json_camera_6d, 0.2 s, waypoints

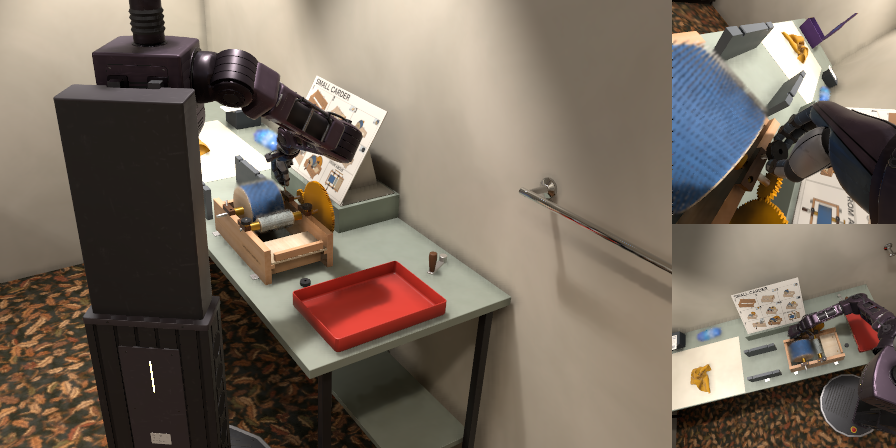R -152 -128 1978, 13 83 53, -50 -41 76, 20, tips 13 20 105, 20 54 106, 5 53 106, -9 36 47, -18 35 43. Base. Camera 963, 1 -88 -47
{"arm": {"position": [-0.152, -0.128, 1.978], "rotation": [-0.853, 0.372, -0.366, -0.504, -0.407, 0.761], "gripper": 0.020, "thumb": [0.013, 0.020, 0.105], "index": [0.020, 0.054, 0.106], "middle": [0.005, 0.053, 0.106], "ring": [-0.009, 0.036, 0.047], "little": [-0.018, 0.035, 0.043]}, "base": [0.000, 0.000, 0.000]}

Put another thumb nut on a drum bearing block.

{"arm": {"position": [-0.151, -0.125, 1.980], "rotation": [-0.853, 0.372, -0.366, -0.504, -0.408, 0.761], "gripper": 0.006, "thumb": [0.014, 0.036, 0.101], "index": [0.018, 0.045, 0.103], "middle": [0.005, 0.045, 0.102], "ring": [-0.009, 0.036, 0.046], "little": [-0.018, 0.035, 0.043]}, "base": [0.000, 0.000, 0.000]}
